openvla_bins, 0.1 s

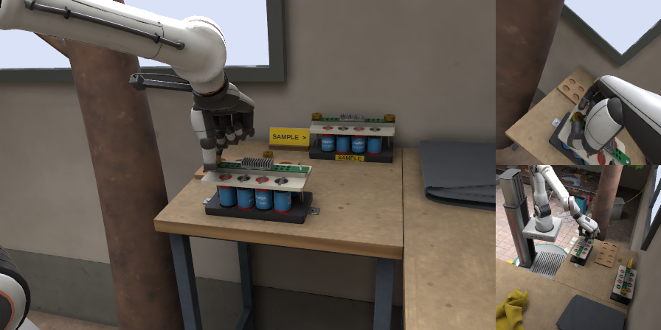R -64 -5 903, 6 90 43, 15 -43 89, 16, tips 24 39 155, 24 92 157, 8 61 105, -14 58 94, -30 56 85. Base. Camera 438, -7 -92 -39

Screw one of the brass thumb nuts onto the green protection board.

128 128 128 128 128 128 3 128 128 128 128 128 128 128 128 128 128 128 128 128 128 128 128 128 128
